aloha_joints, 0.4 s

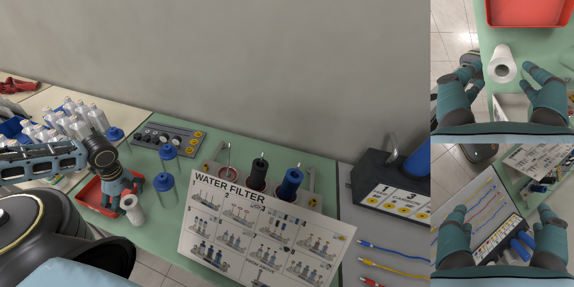R joints 35 106 -21 94 -48 96 115, 374 -435 1254, 12 47 -88, 34 81 48, 112, tips 19 -66 131, 19 66 131, -19 66 131, -19 -66 131. L joints 84 118 -114 126 74 -65 -157, 232 463 942, -1 0 -100, 98 21 -1, 64, tips 19 40 131, 19 -40 131, -19 -40 131, -19 40 130. Torso joints 812. Base. Head 34 45. Camera 118 46 1516, 59 40 -70, 56 -83 0
[1.462, 2.067, -1.996, 2.206, 1.290, -1.131, -2.744, 0.57, 0.019, 0.040, 0.131, 0.019, -0.040, 0.131, -0.019, -0.040, 0.131, -0.019, 0.040, 0.130, 0.620, 1.847, -0.373, 1.647, -0.829, 1.675, 2.011, 1.00, 0.019, -0.066, 0.131, 0.019, 0.066, 0.131, -0.019, 0.066, 0.131, -0.019, -0.066, 0.131, 0.812, 0.000, 0.000, 0.000, 0.598, 0.779]

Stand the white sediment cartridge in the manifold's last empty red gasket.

[1.472, 2.023, -2.081, 2.164, 1.248, -1.061, -2.721, 0.58, 0.019, 0.040, 0.131, 0.019, -0.040, 0.131, -0.019, -0.040, 0.131, -0.019, 0.040, 0.130, 0.622, 1.848, -0.378, 1.649, -0.829, 1.672, 2.009, 1.00, 0.019, -0.066, 0.131, 0.019, 0.066, 0.131, -0.019, 0.066, 0.131, -0.019, -0.066, 0.131, 0.813, 0.000, 0.000, 0.000, 0.597, 0.779]
